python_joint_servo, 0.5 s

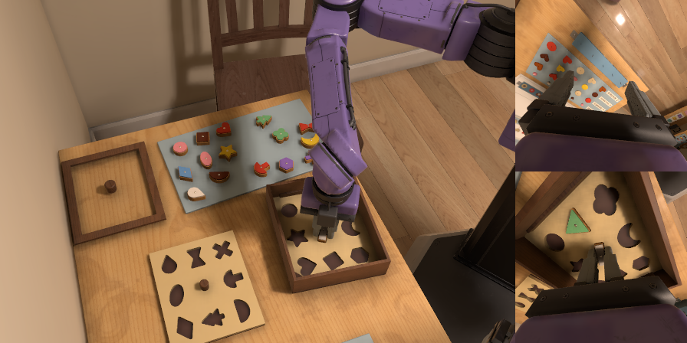R joints 101 81 70 119 -63 -98 43, 423 -352 827, 0 0 -100, -41 91 0, 16. L joints 132 -9 36 53 9 -98 64, 581 5 1028, 0 0 -100, 0 100 0, 94. Torso joints 670. Base. Camera 921 -141 1694, -49 -36 -80, -59 80 0
right.servo_j([1.761, 1.415, 1.224, 2.068, -1.101, -1.704, 0.745])
right.gripper.move(0.016)
left.servo_j([2.297, -0.152, 0.633, 0.930, 0.152, -1.718, 1.125])
left.gripper.move(0.094)
torso.move(0.670)
base.move(0.000, 0.000, 0.000)

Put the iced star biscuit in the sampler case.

right.servo_j([1.873, 1.464, 1.264, 2.074, -0.944, -1.881, 0.819])
left.servo_j([2.297, -0.153, 0.633, 0.928, 0.153, -1.720, 1.126])
